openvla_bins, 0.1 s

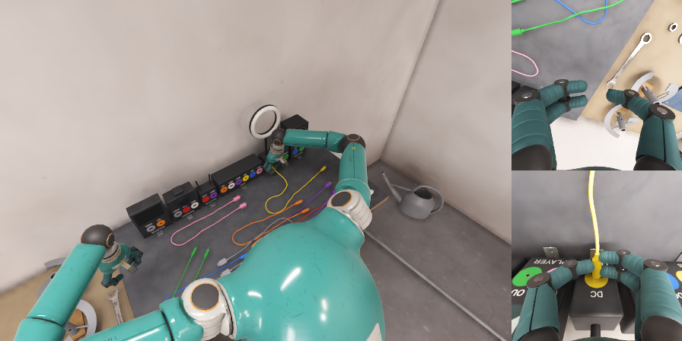R 86 -7 1332, -6 58 81, -77 49 -41, 4, tips 0 -11 129, 12 10 130, -12 10 131. L -413 325 858, -5 65 76, -52 63 -58, 24, tips 0 21 130, 12 -20 131, -12 -20 131. Base. Camera 994, -6 -69 -72

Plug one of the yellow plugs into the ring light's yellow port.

127 127 129 128 128 128 0 128 129 128 128 128 128 128 127 128 128 128 128 128 128 128 50 128 128 128 128 128 128 128 128 128 128 128 128
